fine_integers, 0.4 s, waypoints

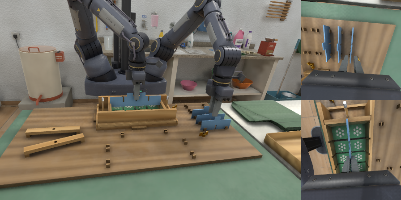R 401 8 117, 0 0 -100, 100 0 0, 3. L 532 303 102, 0 0 -100, 100 0 0, 17. Base. Camera 1114 -108 452, -87 22 -43, 21 98 7
40072,835,11653,-22122,-22231,-25,329,53199,30261,10178,-22251,-22161,14,1709,0,0,0

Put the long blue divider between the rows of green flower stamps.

40085,867,10502,-22123,-22236,-21,0,53198,30277,10174,-22251,-22162,19,1709,0,9,0
